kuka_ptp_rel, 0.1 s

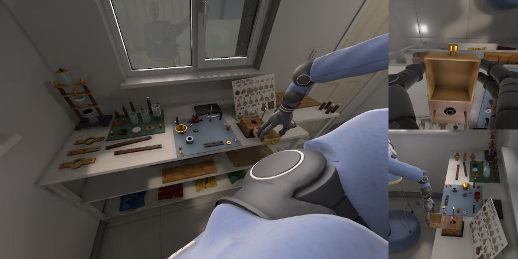R joints 36 132 -67 128 -51 11 39, 241 -751 101, 3 -1 -100, 51 86 1, 101, tips 0 -65 177, 15 59 178, -15 59 178. Torso joints 586. Base. Camera 114 -63 629, 57 -48 -66, -65 -76 0

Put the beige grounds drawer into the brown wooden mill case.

PTP_REL {A1 -0.04, A2 -0.58, A3 -0.72, A4 -0.08, A5 0.48, A6 -0.79, A7 -0.03}
GRIP(86.1)
